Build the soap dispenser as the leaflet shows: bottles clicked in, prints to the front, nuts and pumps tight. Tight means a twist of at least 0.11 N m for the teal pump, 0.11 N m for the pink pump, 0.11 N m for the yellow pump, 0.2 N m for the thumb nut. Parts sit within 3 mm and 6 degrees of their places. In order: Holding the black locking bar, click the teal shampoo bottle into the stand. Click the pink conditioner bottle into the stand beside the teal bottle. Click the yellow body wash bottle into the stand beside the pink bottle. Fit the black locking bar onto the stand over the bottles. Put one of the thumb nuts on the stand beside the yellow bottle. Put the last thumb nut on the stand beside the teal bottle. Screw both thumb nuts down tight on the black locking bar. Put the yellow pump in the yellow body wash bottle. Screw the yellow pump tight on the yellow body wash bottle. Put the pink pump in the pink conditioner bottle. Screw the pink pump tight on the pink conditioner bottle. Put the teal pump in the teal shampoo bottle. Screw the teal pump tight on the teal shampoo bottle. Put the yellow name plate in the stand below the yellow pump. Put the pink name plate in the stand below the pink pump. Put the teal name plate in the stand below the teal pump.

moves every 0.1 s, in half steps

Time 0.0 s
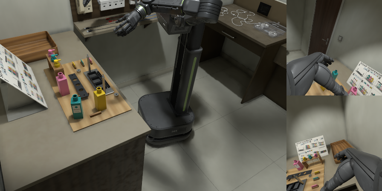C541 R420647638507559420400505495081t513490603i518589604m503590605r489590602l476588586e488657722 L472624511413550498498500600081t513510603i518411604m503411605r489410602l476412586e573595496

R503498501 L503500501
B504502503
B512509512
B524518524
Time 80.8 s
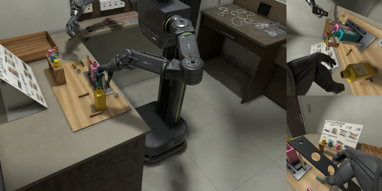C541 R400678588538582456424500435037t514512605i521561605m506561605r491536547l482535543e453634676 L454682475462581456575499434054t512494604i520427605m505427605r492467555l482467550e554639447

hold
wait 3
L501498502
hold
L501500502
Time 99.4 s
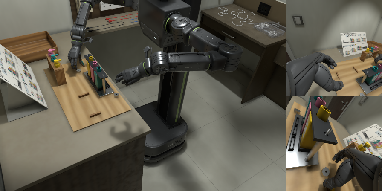C541 R406710551501600500476501403057t513504605i520574606m506574605r491534555l482533550e425631638 L483661459466576556586500551042t512488604i520433605m505434605r491466555l482467550e592628458

hold
R503512501t500502500i500498500m500497500
R503526501498500501500t500504500i500496500m500495500
R503536501i500496500
R503540501499500503500t499504500i500496500m500495500
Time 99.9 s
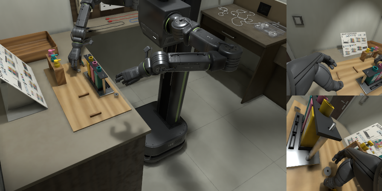C541 R406713551500600500476500403051t513507605i520571606m506570605r491534555l482533550e425633637 L483660459466576556586500551042t512488604i520433605m505434605r491466555l482467550e592628458

R503538501t499504500i500495500m500495500
R501532502m500495500
R502520504500500500500t500504500i500495500m500495500
Rt500504500i500495500m500495500
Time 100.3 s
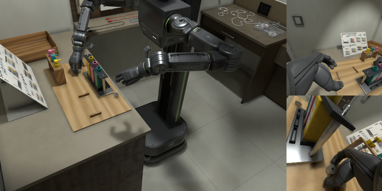C541 R406719551500600500476500403043t512511605i520567606m506565605r491534555l482533550e425636636 L483660459466576556586500551042t512488604i520433605m505434605r491466555l482467550e592628458

Rt500504500i500495500m500495500
R501500502t500504500i500495500m500495500
Rt500505500i500494500m500495500
Rt500505500i500494500m500495500
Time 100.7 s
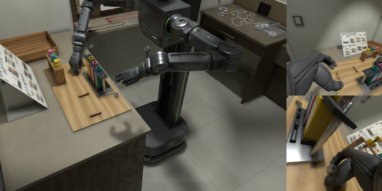C541 R406719551500600500476500403031t513516605i520560606m506558605r491534555l482533550e425636635 L483660459466576556586500551042t512488604i520433605m505434605r491466555l482467550e592628458

Rt500505500i500494500m500495500
Rt500506500i500494500m500495500
Rt500506500i500494500m500495500
Rt500502500i500498500m500499500
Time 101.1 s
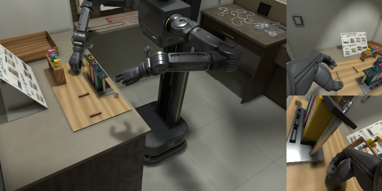C541 R406719551500600500476500403022t513520605i520554606m506554606r491534555l482533550e425636635 L483660459466576556586500551042t512488604i520433605m505434605r491466555l482467550e592628458

Rt501511497i499495498m499496498r500500499l500500499
Rt502520493i498491496m499492496r500500497l501500498
Rt503526491i498488496m499489495
Ri498488495l501501498
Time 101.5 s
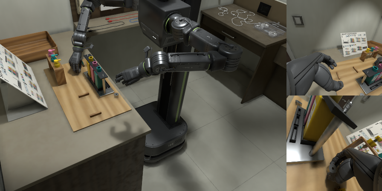C541 R406719551500600500476500403019t513522604i520554605m505553605r491534554l482533549e425636635 L483661459466576556586500551042t512488604i520433605m505434605r491466555l482467550e592628458

Rt502523492i498486495m500489495r500500498l501500498
Rr500500498
R503498501r500500498l500500498
hold
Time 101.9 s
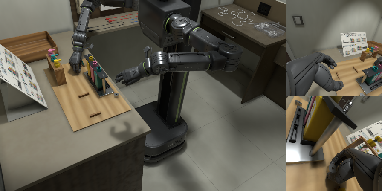C541 R406719551500600500476500403018t513522604i520554605m505552605r492534551l483533546e425636635 L483660459466576556586500551042t512488604i520433605m505434605r491466555l482467550e592628458

Rr500500498l500500498
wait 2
R503480501t501524492r500501498l500501499
R503456501
R503424501
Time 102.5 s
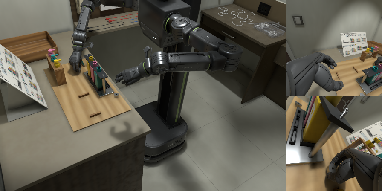C541 R406717551500600500476500403018t512522604i520553605m505552605r492534548l482534544e425635636 L483661459466576556586500551042t512488604i520433605m505434605r491466555l482467550e592628458

R504398500500498500500e508446523
R513378499500496500500
R519370498500492500500r500501499l500501499
R531376496500488500500
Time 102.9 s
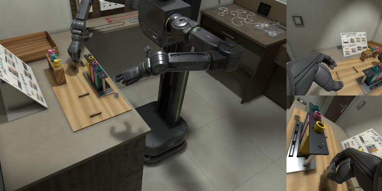C541 R408698550499600500478500402018t512522604i520553605m505552605r492535548l482534544e426626641 L483661459467576556586500551042t512488604i520433605m505434605r491466555l482467550e592628458

R542390496500482500500
R555414494499476498500
R565440494501472497500e505474502
R565466494501472497500
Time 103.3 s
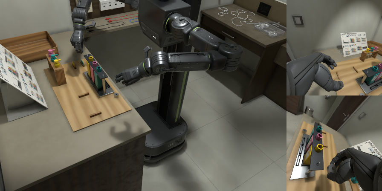C541 R416682549500600499490499400018t512522604i520553605m505552605r492535547l482535543e428621644 L483661459466576556586500551042t512488604i520433605m505434605r491466555l482467550e592628458

R557486493502476499500
R538506496500484500500
R522518499
R510516502
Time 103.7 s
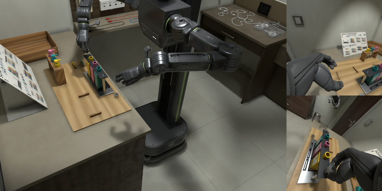C541 R423681548500600500501500400018t512522604i520553605m505552605r492535547l482535543e428620643 L483660459466576556586500551042t512488604i520433605m505434605r491466555l482467550e592629458

R504508503499498498500
hold
hold
hold
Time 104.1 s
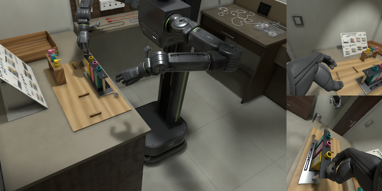C541 R424682548500600500502500400018t512522604i520553605m505552605r492535547l482535543e428620643 L483660459466576556586500551042t512488604i520433605m505434605r491466555l482467550e592628458

hold
hold
R501500502
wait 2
R501502502501500502500
R502506504
R502510504
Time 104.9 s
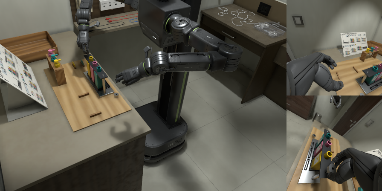C541 R424683548500600500502500400018t512522604i520553605m505552605r492535547l482535543e428621643 L483660459466576556586500551042t512488604i520433605m505434605r491466555l482467550e592628458

R502510504
R501512502
R501512502
R501512502
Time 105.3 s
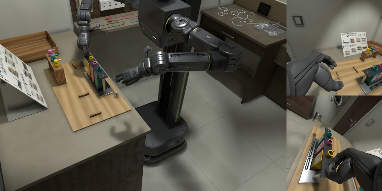C541 R424685548500600500502500400018t512522604i520553605m505552605r492535547l482535543e428621643 L483660459466576556586500551042t512488604i520433605m505434605r491466555l482467550e592628458

R501512502
R502510504
hold
R501498502t503524491m500490496r500501500
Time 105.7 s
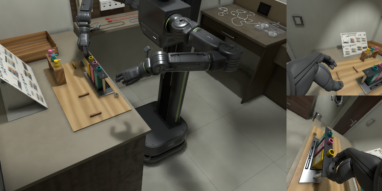C541 R424686548500600500502500400018t512522604i520553605m505552605r492535547l482535543e428622643 L483660459466576556586500551042t512488604i520433605m505434605r491466555l482467550e592628458

hold
hold
hold
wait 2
L497506512495500498500t500504500i500495500m500495500
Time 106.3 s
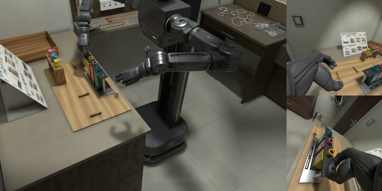C541 R424686548500600500502500400018t512522604i520553605m506552605r492536547l482535543e428622643 L483661459466576556586500551042t512488604i520433605m505433605r491466555l482467550e592629458

L494518525490500493500t500507500i500493500m500493500
L486538542481500489500m500493500
L482556555475500485500
L475572569470500483500
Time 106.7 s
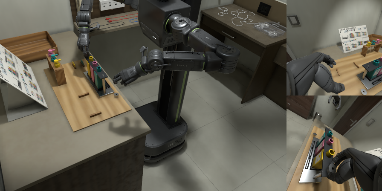C541 R424686548500600500502500400018t512522604i520553605m506552605r492536547l482535543e428622643 L481668466472584547586500551056t512495604i520427605m505426605r491466555l482467550e590629457

L472584577466500480500
L470590582464500479500
L470592582463500478500
L470592582462498480500
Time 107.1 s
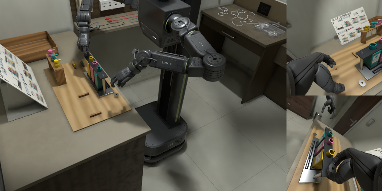C541 R424686548500600500502500400018t512522604i520553605m506552605r492536547l482535543e428622643 L476685479484594529586499551056t512495604i520427605m505426605r491466555l482467550e577637451

L470592582462498480500
L470588578465498481500e364580493
L472584573467500482500e365576508
L478574561473500484500e382552511
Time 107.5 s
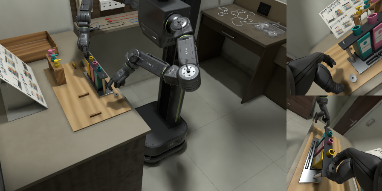C541 R424686548500600500502500400018t512522604i520553605m506552605r492536547l482535543e428622643 L471701492495599509586500551056t512495604i520427605m505426605r491466555l482467550e554650449

L484564550479500488500e389506508
L490546531485500492500e413478503
L497532517e442474503
L501518506495500498500
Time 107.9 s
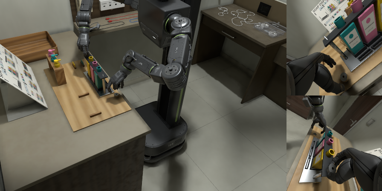C541 R423686548500600500502500400018t512522604i520553605m506552605r492536547l482535543e428622643 L470708497499600501586500552056t512495604i520427605m505426605r491466555l482467550e538650451

hold
hold
hold
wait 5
L500512500502500499500t500494500i500506500m500505500
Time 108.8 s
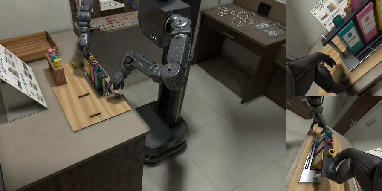C541 R424686548500600500502500400018t512522604i520553605m506552605r492536547l482535543e428622643 L470709497500600500586500551056t512495604i520427605m505426605r491466555l482467550e537650451

L500526500
Rt504524492 L500538500t500494500m500505500
L503542501t500495500i500505500m500505500
L503538501t500496500i500505500m500505500
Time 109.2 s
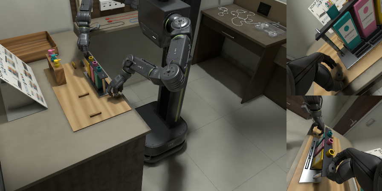C541 R423686548500600500502500400018t513522604i520553605m506552605r492536547l482535543e428622643 L469716497500600500586499551042t512488604i520434605m505432605r491466555l482467550e537652452

L503534501t500496500m500505500
L503520501t500496500i500505500m500505500
L503510501t500496500i500505500m500505500
Lt500496500m500505500
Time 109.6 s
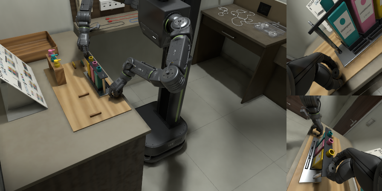C541 R423686548500600500502500400018t513522604i520553605m506552605r492536547l482535543e428622643 L470720497500600500586499551032t512484604i520440605m505439605r491466555l482467550e537655452

Lt500496500i500505500m500505500
Lt500496500i500504500m500505500
Lt500496500i500504500m500505500
Lt500496500i500505500m500505500
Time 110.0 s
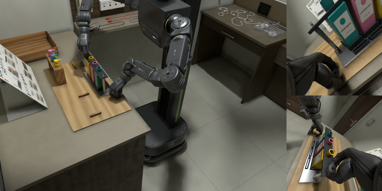C541 R423686548500600500502500400018t513522604i520553605m506552605r492536547l482535543e428622643 L470720497500600500586500551023t513480604i520444605m505444605r491466555l482467550e537655452

Lt500496500i500505500m500505500
Lt500499500i500501500m500501500
Lt501490497i500503498m500503498r500500499l500500499
Lt502480494i499507497m499507496r500500497l501500498
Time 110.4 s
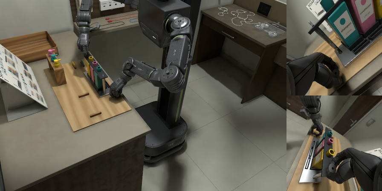C541 R423686548500600500502500400018t513522604i520553605m506552605r492536547l482535543e428622643 L470719497500600500586500552021t513479604i520445605m505446605r491466555l482467549e537655452

Lt502475491i498511496m499510495
Lt502478493m499511496l501500498
L501490502500498500500i498512497m500512496r500500498l501500498
L501476502500494500500r500500498
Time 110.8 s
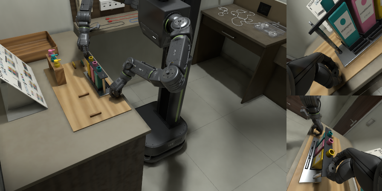C541 R423686548500600500502500400018t513522604i520553605m506552605r492536547l482535543e428622643 L470719497500600501585500552019t513477604i519446605m505446605r491466552l483467547e537655452

L499454503500488500500m500511495r500500498l500500498e471456494
L502432504500482500500t501478492i499511496r500500498l500500498e438394491
L499410503500476500500e415338498
L496398500499470498500r500500498l500499498e412312515
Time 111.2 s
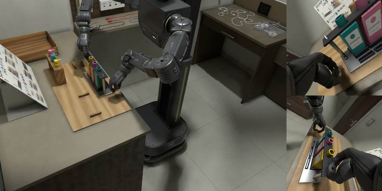C541 R423686548500600500502500400018t513522605i520553605m506552605r492536547l482535543e428622643 L469709497499600501581500559018t513477604i520447605m505446605r492466550l482467545e529641451

L488390499499460498500e412308543
L477386502497446499500e416314566
L465386505497436499500r500499499l500499499e424328587
L456388510497430499500e436348599
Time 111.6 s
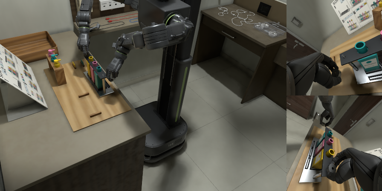C541 R423686548500600500502500400018t513522605i520553605m506552605r492536547l482535543e428622643 L465688498499600500557500582018t513477604i520447605m505446605r492466549l482466543e515609460

L454398510499430498500e448372602
L455408512499432498500e459396596
L459430512499438498500r500499499e464420592
L468454511500444500500e466440587
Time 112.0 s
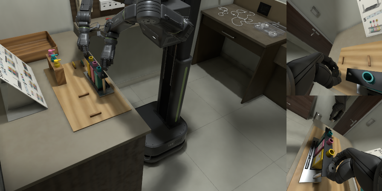C541 R423686548500600500502500400018t513522604i520553605m506552605r492536547l482535543e428622643 L457674499500600500520500598018t513477604i520447605m505446605r492465548l482465543e508590477

L473484508500448500500e462460584
L480512505500450500500e456478580
L486534502500456500500e454500566
L492544502498464501500e456518543
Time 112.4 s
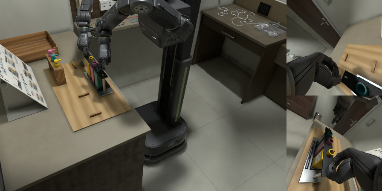C541 R423686548500600500502500400018t513522604i520554605m506552605r492536547l482535543e428622643 L453675500501600500494500600018t513477604i520447605m505446605r492465547l482465543e501585491

L498544501498474501500e464528521
Rt502524492 L502536499500482500500e473526508
L502522499500490500500e484518503
hold
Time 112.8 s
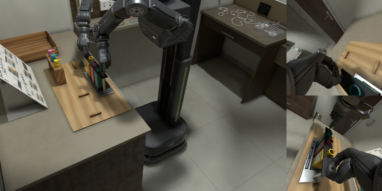C541 R423686548500600500502500400018t513522605i520554605m506552605r492536547l482535543e428622643 L453682500501600500481500598018t513477604i520447605m505446605r492465547l482465543e496588494

L503504501
hold
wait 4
L504498498
hold
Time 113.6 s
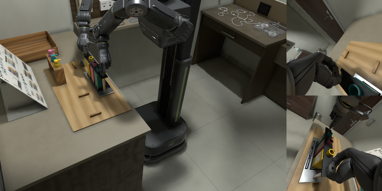C541 R423686548500600500502500400018t513522605i520554605m506553605r492536547l482535543e428622643 L453683500501600500481500598018t513477604i520447605m505446605r492465547l482465543e495589494

hold
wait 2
L503502501501500502500
L503506501
L503510501
